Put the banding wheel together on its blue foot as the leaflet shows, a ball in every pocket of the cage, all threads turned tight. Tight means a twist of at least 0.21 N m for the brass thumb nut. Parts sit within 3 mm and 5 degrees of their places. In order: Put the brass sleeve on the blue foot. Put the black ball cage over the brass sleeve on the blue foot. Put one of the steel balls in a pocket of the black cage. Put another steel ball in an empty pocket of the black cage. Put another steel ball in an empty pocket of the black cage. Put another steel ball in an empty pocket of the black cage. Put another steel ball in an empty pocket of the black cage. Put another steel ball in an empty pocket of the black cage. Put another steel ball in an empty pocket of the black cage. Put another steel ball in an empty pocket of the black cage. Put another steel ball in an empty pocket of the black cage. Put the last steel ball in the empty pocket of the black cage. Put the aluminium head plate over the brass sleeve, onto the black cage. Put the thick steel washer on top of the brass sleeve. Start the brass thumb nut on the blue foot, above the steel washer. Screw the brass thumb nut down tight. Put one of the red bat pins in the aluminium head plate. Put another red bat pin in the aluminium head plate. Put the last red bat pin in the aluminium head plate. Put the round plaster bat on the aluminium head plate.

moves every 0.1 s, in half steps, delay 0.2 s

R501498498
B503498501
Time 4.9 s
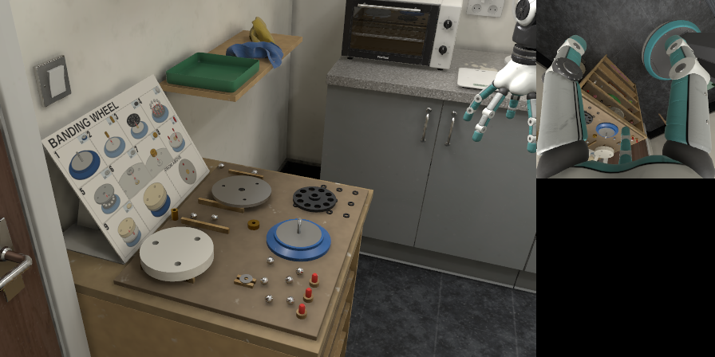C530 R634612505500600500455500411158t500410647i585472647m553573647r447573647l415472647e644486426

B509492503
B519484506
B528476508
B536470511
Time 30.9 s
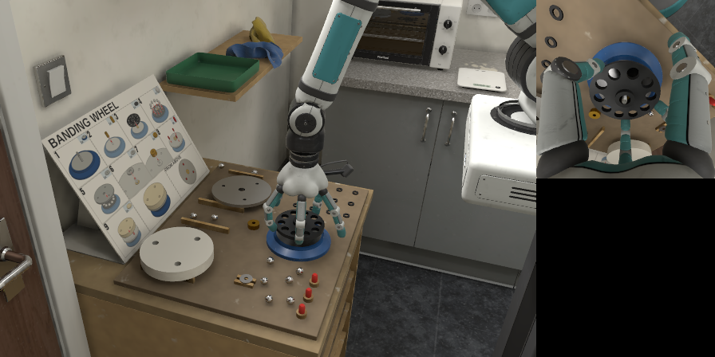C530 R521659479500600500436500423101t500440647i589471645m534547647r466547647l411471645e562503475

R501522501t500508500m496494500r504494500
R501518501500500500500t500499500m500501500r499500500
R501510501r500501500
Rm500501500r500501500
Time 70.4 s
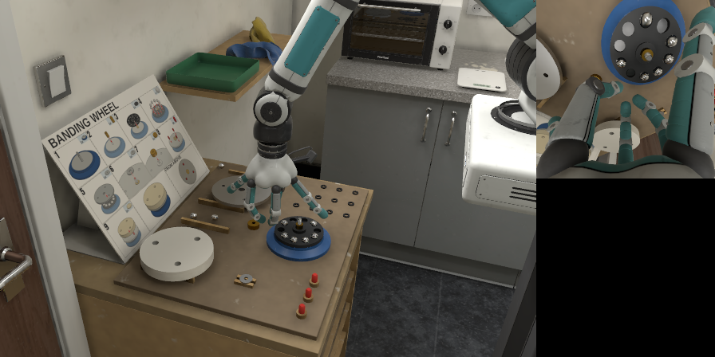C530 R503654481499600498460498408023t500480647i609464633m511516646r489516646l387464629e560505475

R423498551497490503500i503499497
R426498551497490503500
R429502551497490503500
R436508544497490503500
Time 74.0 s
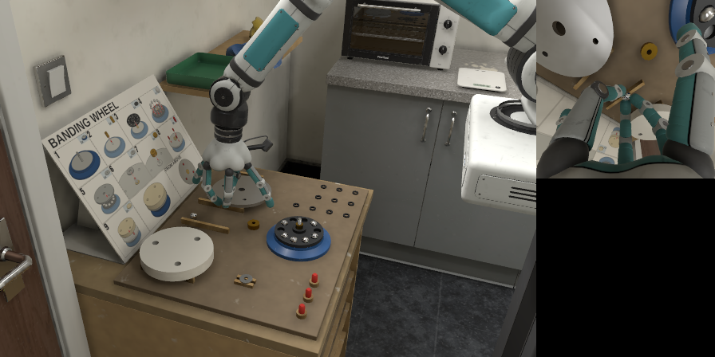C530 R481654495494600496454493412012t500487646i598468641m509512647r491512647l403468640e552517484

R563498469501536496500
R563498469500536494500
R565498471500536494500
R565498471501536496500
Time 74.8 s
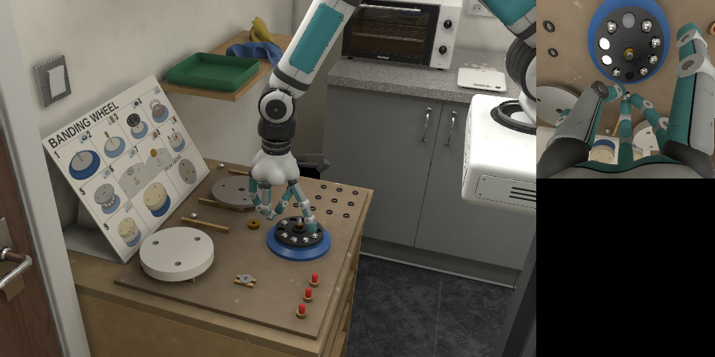C530 R508654481499600500414499448012t500487646i598468641m509512647r491512647l403468640e561504476

R507530498t500499500m500501500r500501500
R503516500m500501500
Rt500499500m501501500r499501500
Rt500499500r499501500
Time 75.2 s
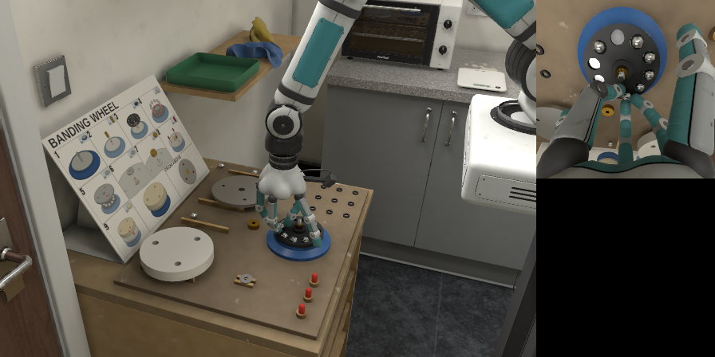C530 R511661480500600500411500454014t500485647i598468641m509513647r491512647l403468640e558507475

Rt500497500m502503500r498503500
Rt500496500i506498496m502503500r498503500l494498496
Ri509497494l491498495
R503498503i510497493m501501500l489497492
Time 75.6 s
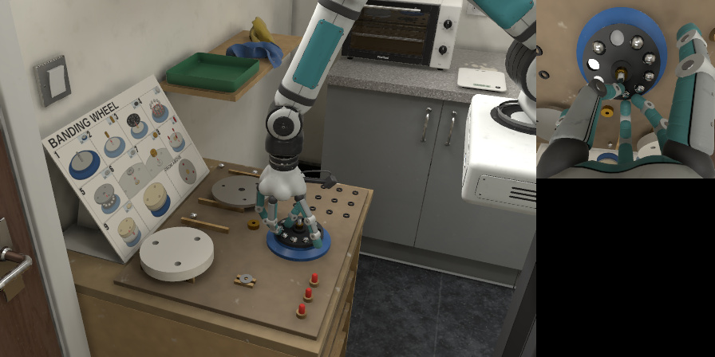C530 R511661480500600500411500454019t500483647i598468640m510515647r490514647l403468640e558507475

Ri508497494l492498494
R501496501
R501484501i503499497l497499497
R500472506499504501500i502499498l497499498
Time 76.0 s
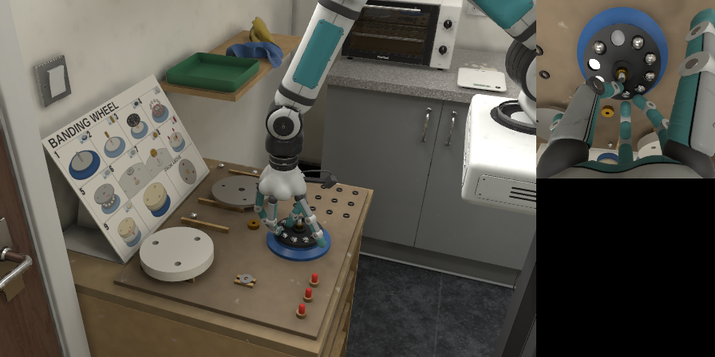C530 R511661480500600500411500454023t500481647i610465632m512516647r489516647l391465633e558507475

R491468530499512501500i502499498
R478470557500520500500i504499496
R467482580499526499500i502499498
R462494591497530500500i502500498
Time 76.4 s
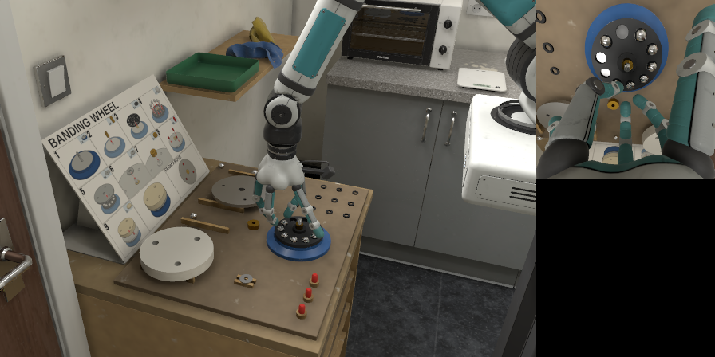C530 R509655484500600499409499459023t500481647i611464631m512516647r489516647l388464630e561505477

R459498597499530501500
R459498597500530500500l500500499
R461498595500530500500i503499497
R461498595499530501500
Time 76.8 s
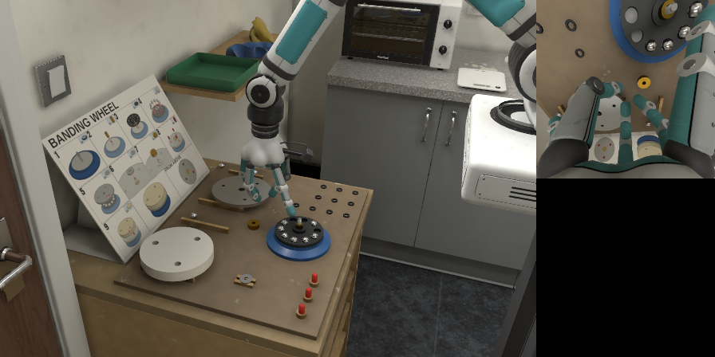C530 R500654504500600498402499480023t500481647i611464631m512516647r489516647l388464630e559508487

R461498595499530501500l499500500
R461498595500530500500i502499498l500500501
R459498594500530500500l500500501
R459498594499530501500
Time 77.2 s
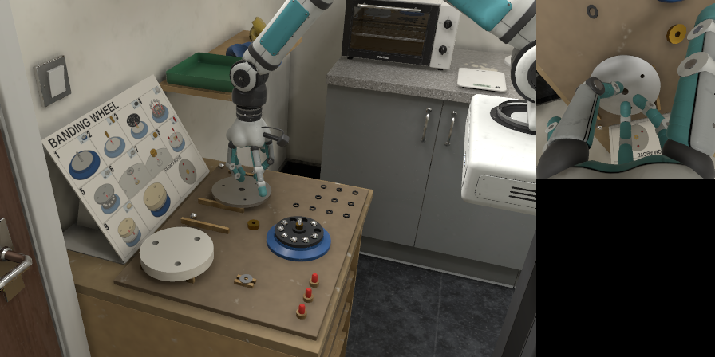C530 R491654525499600497400499504023t500481647i612464630m512516647r489516647l387463629e557516497

R461498595499530501500
R461500595499528501500
R462502591500528500500l498499498
R465506583500526500500l498499498
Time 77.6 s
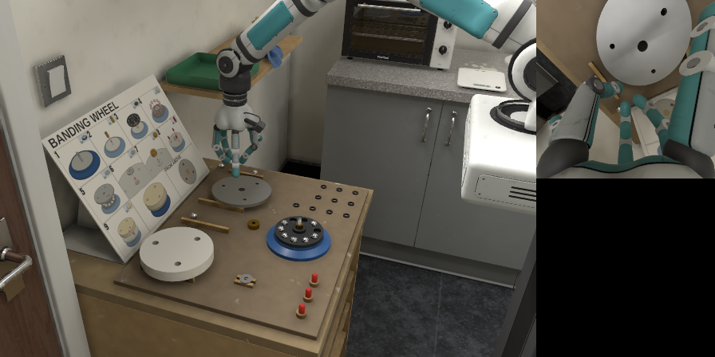C530 R480654549499600495404500529023t500481647i613463629m512516647r489516647l389464631e554532510

R474516558500520503500i499500500
R486522531500514503500
R495514511501508501500i501500499
Ri502499498
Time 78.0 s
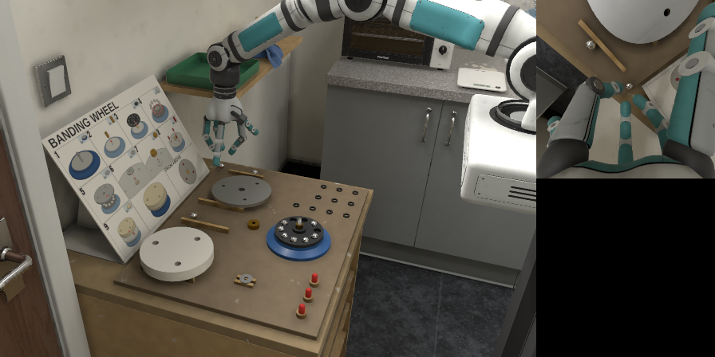C530 R474658562498600495410500544023t500481647i611464631m512516647r489516647l387463629e552547516

hold
Ri503499497
hold
hold
hold
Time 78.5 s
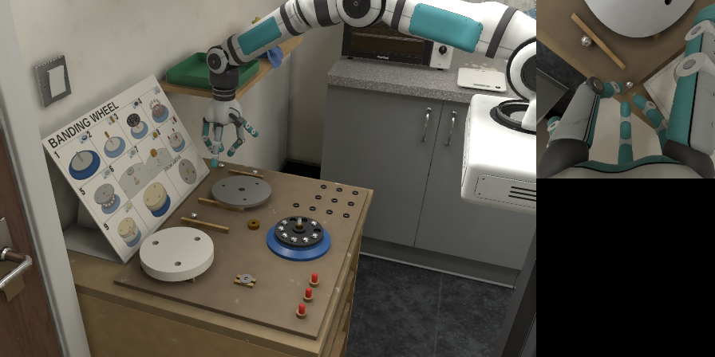C530 R474658562497600496411500545023t500481647i611464631m512516647r489516647l387463629e552548516

R503498497
hold
R501498499
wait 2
R496514496504500499500
R489528492507500496500
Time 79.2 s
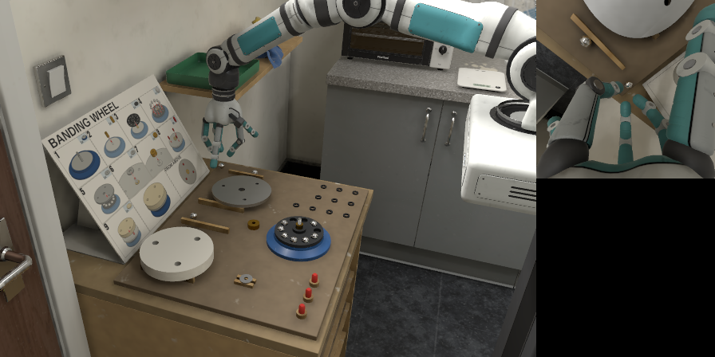C530 R474658562497600496411500545023t500481647i611464631m512516647r489516647l387463629e552548516

R491534492507500496500
R497532497t500502500m499498500r501498500
R503526500t500505500m497496500r503496500
R503518500m497496500r503496500
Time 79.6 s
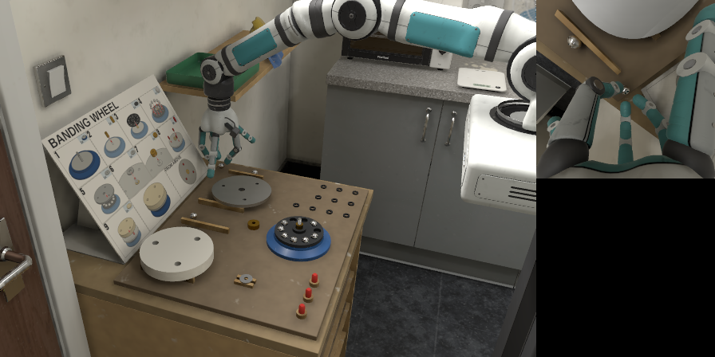C530 R472665561500600500411500545022t500481647i611464631m512516647r489515647l387463629e550555514

Rt500505500m496495500r503495500
Rt500505500m496495500r503495500
Rt500501499i502500498m499499499r501498499l501500500
Rt500504497i500500499m498497497r503496497l502501502
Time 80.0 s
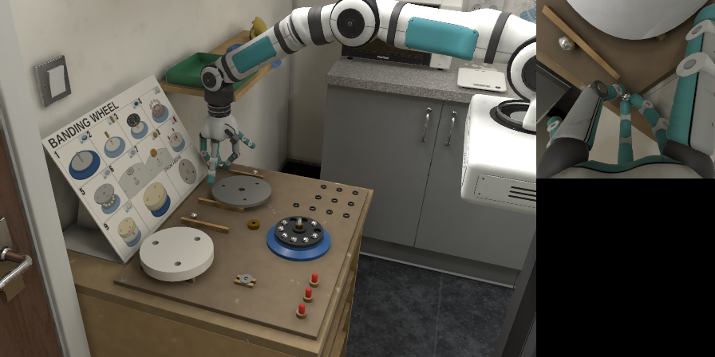C530 R472668561500600500411500545013t500486648i611464631m509512648r491512648l387463629e550557514

R503500500t500505496i497501502l505502504
Rt500506497i497501503m497496497r504496497l506502505
Ri498501502m497496498l506502505
Ri499500500l506502505
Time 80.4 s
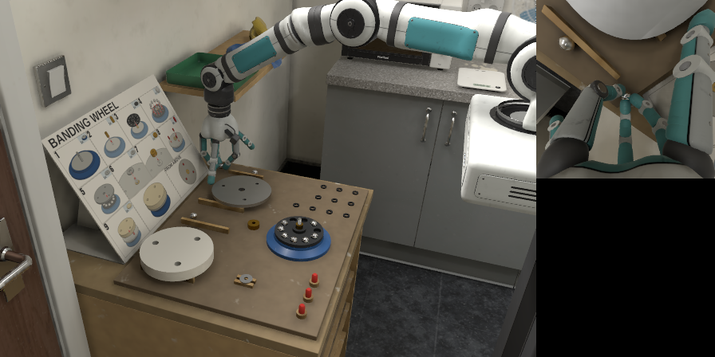C530 R472668561500600500411500545012t500486646i606466636m509511647r492511647l392465633e550557514

Ri499500500l506502505
Ri499500500l506502504
R501496499i495502503
R501482499i494502504l503501502
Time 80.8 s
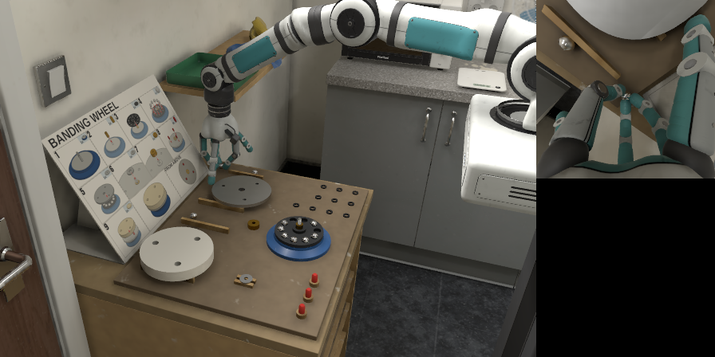C530 R472668561500600500411500545012t500486647i604466636m509511647r492511647l397467638e550557514

R504464496
R518452476500504500500
R533448451500508500500
R547462431500510500500
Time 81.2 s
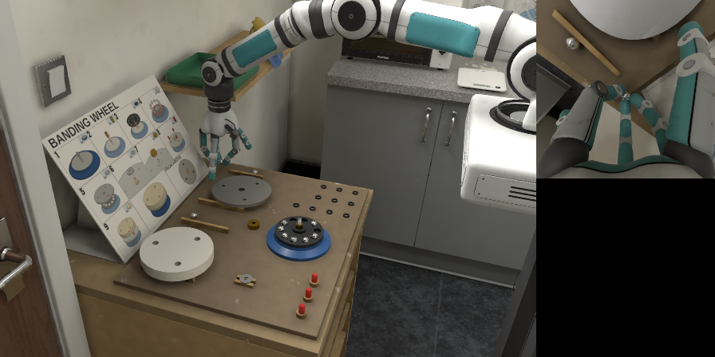C530 R472663560500600500411500545012t500486647i599468640m509511647r492511647l401468640e550554514

R557482418500510500500
R559494413499510499500
R559496410499512499500
R561498411499512499500
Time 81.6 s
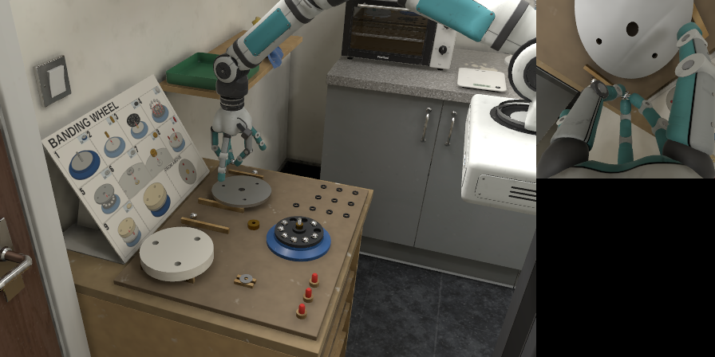C530 R483657544499600500414499552012t500486647i598468640m509511647r492511647l401468640e553532508

R561498411500510500500
R559500413500510500500
R559498413499510499500
R559498413499510499500
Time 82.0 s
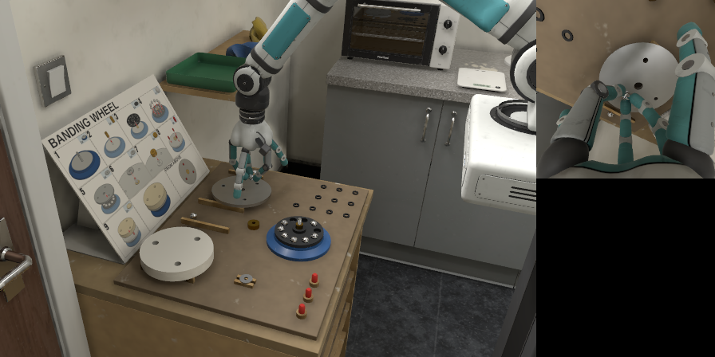C530 R495657525499600501419499559012t500486647i598468640m509511647r492511647l401468640e557518499

R558498411499510499500
R558498411499512499500
R558498414499512501500
R554502424499508501500
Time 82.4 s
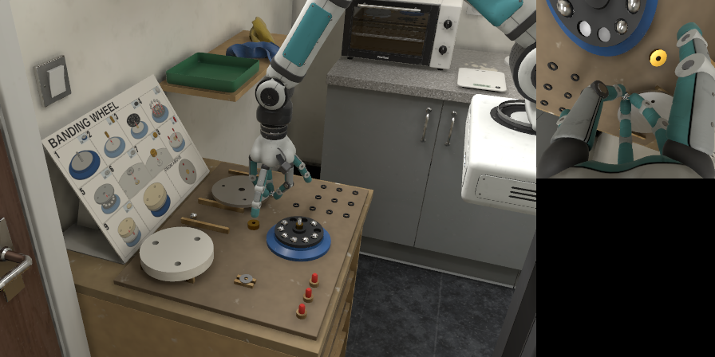C530 R509657502500600500425500566012t500486647i598468640m509511647r492511647l401468640e561507487

R544504437499506499500t500504498m498497498r502496498l501500500
R525514466499504499500t500501499m499499499r501499499
R508522491t500499500m500501500r500501500l499500500
R501516501r500501500l499500500
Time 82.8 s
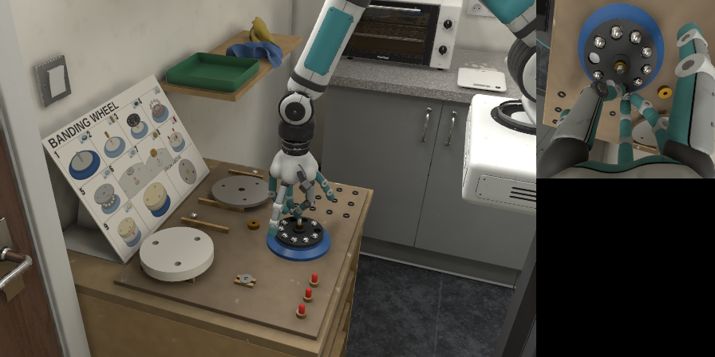C530 R518658489500600500428500570012t500486647i598468640m509511647r492511647l402468641e562504481

Rt500499500m501501500r500501500
Rr499502500
Rt500497500m502503500r498503500
Rt500496500m503505500r497505500
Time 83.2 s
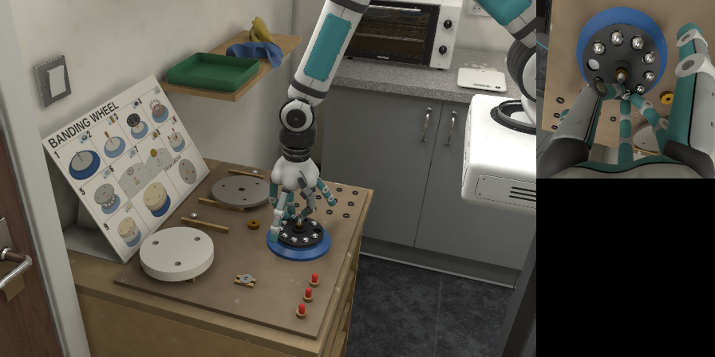C530 R518661489500600500429500570015t500484647i598468640m509512647r491512647l401468640e561505481

Rm503504500r498503500
hold
Rm501500500
Rt500499500
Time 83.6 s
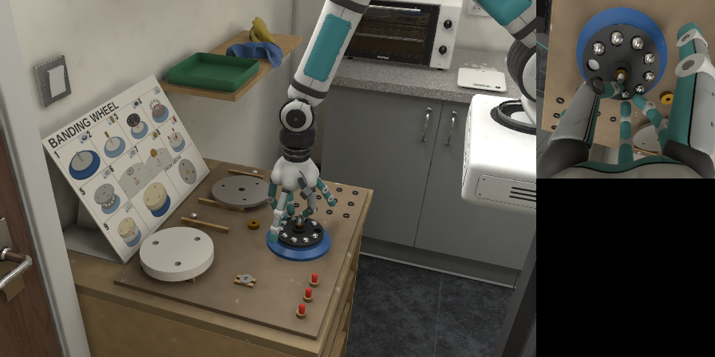C530 R518661489500600500429500570023t500481647i598468640m512516647r489516647l401468641e561505481

hold
R504498501
Rt500501500
R503498503
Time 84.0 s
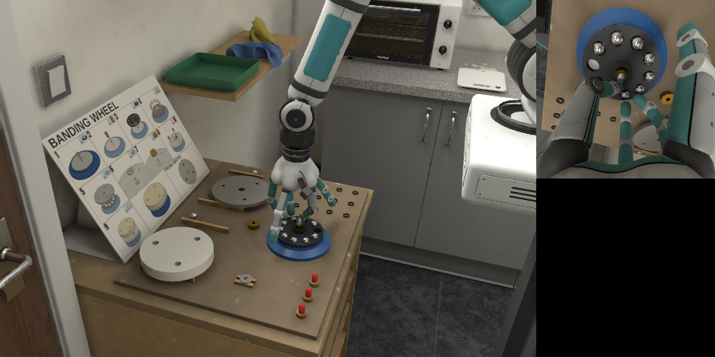C530 R518661489500600500429500570024t500480647i598468640m513516647r489516647l401468641e561505481

Ri507498495m499500500l493498495
Ri510497493l491497493
Ri510497493l490497492
R501490501i508497494l492497493
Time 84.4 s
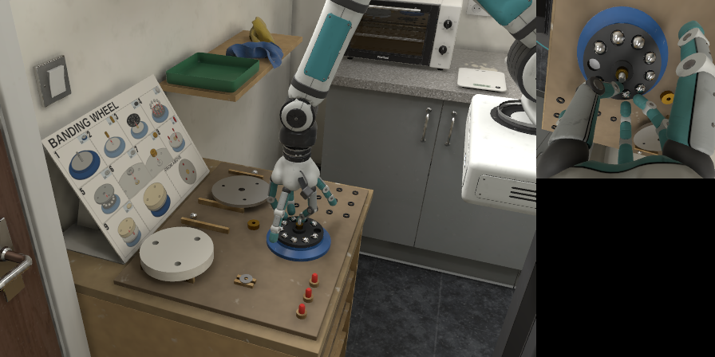C530 R518661489500600500429500570023t500481647i604467637m512516647r489516647l396467637e561505481

R501476501i505498495
R485468505i503499497l496499497
R455470509500498500500
R425478517500496500500t500498500m501501500r499502500
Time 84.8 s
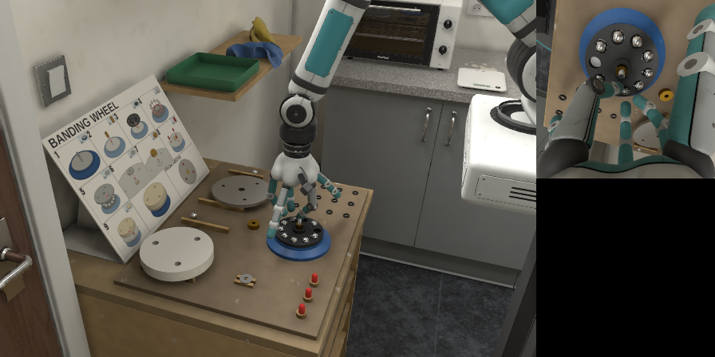C530 R518658489500600500429500570023t500481647i611464631m512516647r489516647l389464631e562504481

R407490521500494500500
R400496523500494500500t500498500
R399498521500496500500
R399498521500496500500
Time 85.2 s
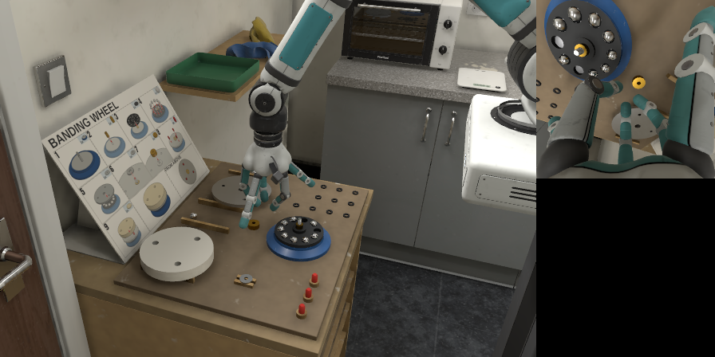C530 R500654493500600500426500567026t500479647i610464632m512517647r488517647l387464629e559507481

R399498521500494503500
R401500521500494503500
R404502521
R422510517501496501500
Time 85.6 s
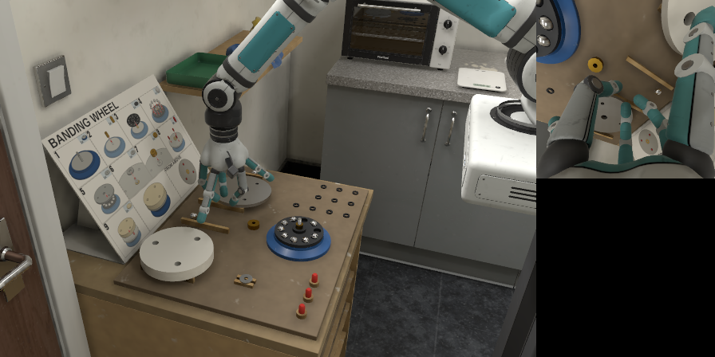C530 R477654498500600500424500565027t500479647i610465632m513517647r488518647l387464629e551519483

R451522511
R477520506500498503500
R494508503
hold
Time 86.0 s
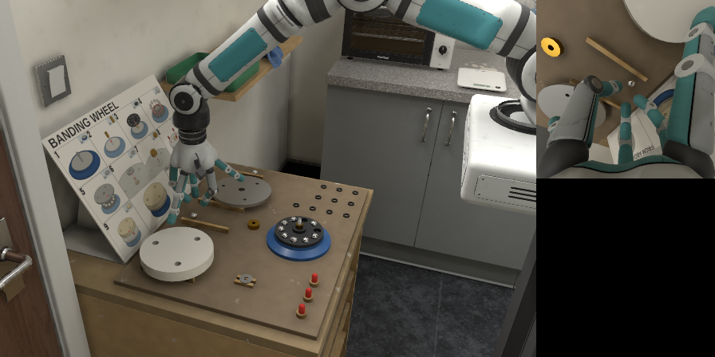C530 R462658501500600500422500563027t500479647i610465632m513517647r488518647l387464629e543535485

hold
R503488506504500499500
R503476514513500496500
R505474532521500493500
